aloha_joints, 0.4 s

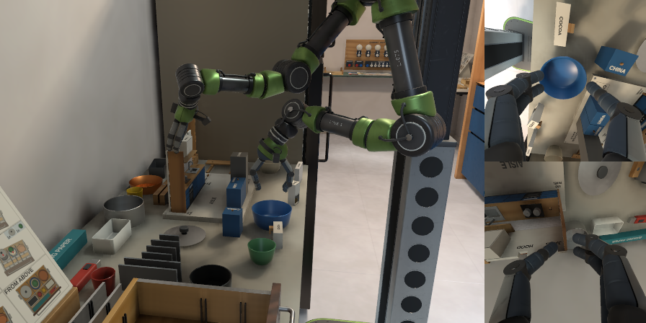R joints -36 38 60 -40 -103 -56, 647 81 250, 32 8 -95, -3 100 7, 22, tips 0 -20 145, 12 19 147, -12 19 147. L joints -32 -26 122 -27 -66 -135, 332 121 150, 0 0 -100, 99 15 0, 65, tips 0 42 145, 12 -40 146, -12 -41 147. Torso joints 838. Base. Camera 220 1334 640, 16 -93 -32, -99 -16 0
[-0.553, -0.461, 2.133, -0.471, -1.144, -2.360, 0.51, 0.000, 0.042, 0.145, 0.012, -0.040, 0.146, -0.012, -0.041, 0.147, -0.624, 0.666, 1.041, -0.698, -1.804, -0.982, 0.18, 0.000, -0.020, 0.145, 0.012, 0.019, 0.147, -0.012, 0.019, 0.147, 0.838, 0.000, 0.000, 0.000]

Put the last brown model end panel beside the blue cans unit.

[-0.552, -0.461, 2.133, -0.471, -1.144, -2.361, 0.51, 0.000, 0.042, 0.145, 0.012, -0.040, 0.147, -0.012, -0.040, 0.146, -0.623, 0.675, 1.114, -0.713, -1.867, -1.038, 0.17, 0.000, -0.020, 0.145, 0.012, 0.019, 0.147, -0.012, 0.019, 0.147, 0.838, 0.000, 0.000, 0.000]
